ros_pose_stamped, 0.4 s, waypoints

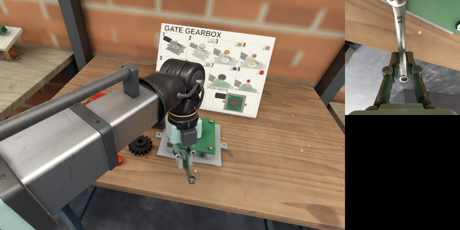R 645 -28 83, -6 -20 -98, 83 -55 6, 13. Base. Camera 384 -172 512, 59 44 -68, 64 -76 6
pose: {position: {x: 0.6452, y: -0.0282, z: 0.0829}, orientation: {x: 0.877, y: 0.469, z: -0.074, w: 0.075}}
gripper: {position: 0.0125}
base: {forward: 0.0000, left: 0.0000, turn_left: 0.000}

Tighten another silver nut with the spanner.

pose: {position: {x: 0.6179, y: -0.0016, z: 0.0831}, orientation: {x: 0.951, y: 0.291, z: -0.091, w: 0.054}}
gripper: {position: 0.0000}
base: {forward: -0.0001, left: 0.0000, turn_left: 0.001}
